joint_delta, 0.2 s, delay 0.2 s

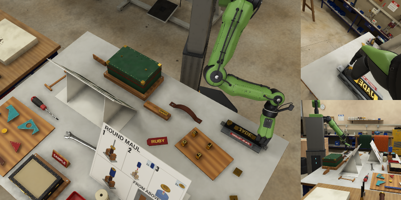R joints -18 40 99 -86 104, 309 -492 869, 2 -4 -100, -5 -100 3, 9, tips 23 33 122, 15 72 125, 7 43 74, -10 40 66. Torso joints 848. Base. Camera 16 -1294 2150, -18 56 -81, 96 29 -1

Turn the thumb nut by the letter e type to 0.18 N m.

R491500503503481515t491487502i499499500m500500500r500500500
